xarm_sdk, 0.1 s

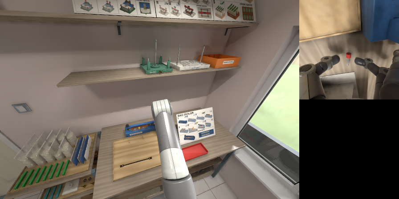R 680 -213 36, 2 -14 -99, 97 -22 5, 40, tips 0 -39 163, 30 124 157, 0 25 160, -30 124 157. Base. Camera 26 131 885, 81 -25 -53, -29 -96 0
arm.set_servo_cartesian([680.1, -212.7, 35.6, 176.9, 7.8, 76.7])
arm.set_gripper_position(225)
arm.move_thumb(0.0, -38.5, 163.4)
arm.move_index(30.3, 124.4, 157.0)
arm.move_middle(0.0, 25.1, 160.0)
arm.move_ring(-30.3, 124.2, 157.3)
base.move(0.0, 0.0, 0.0)

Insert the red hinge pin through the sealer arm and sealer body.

arm.set_servo_cartesian([680.5, -212.8, 35.2, 176.5, 7.8, 76.7])
arm.set_gripper_position(167)
arm.move_thumb(0.0, -30.1, 158.1)
arm.move_index(30.3, 124.3, 157.0)
arm.move_middle(0.0, 23.1, 160.1)
arm.move_ring(-30.3, 124.4, 157.0)
